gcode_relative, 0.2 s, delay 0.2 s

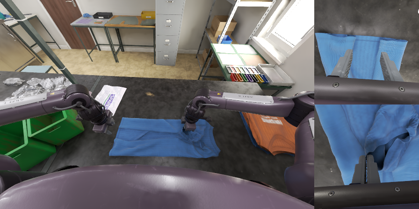R 418 -157 61, 6 0 -100, -100 1 -6, 2. L 351 286 123, 7 0 -100, 100 -1 7, 49. Base. Head 4 54. Camera 129 6 685, 58 4 -81, 7 -100 0

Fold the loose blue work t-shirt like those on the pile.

T1 G91 G1 X-14.2 Y2.6 Z6.1 A0.0 B-3.1 C0.0 S0.0
